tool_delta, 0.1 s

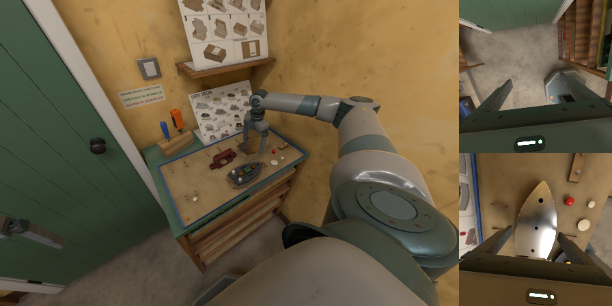R 129 556 633, 0 100 0, 55 0 -83, 123. L -533 478 89, 0 100 0, 83 0 56, 128. Base. Head -34 44. Camera 621, 0 70 71, 100 0 0

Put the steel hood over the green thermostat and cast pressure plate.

R500500520500500500500 L500500500 B500500500
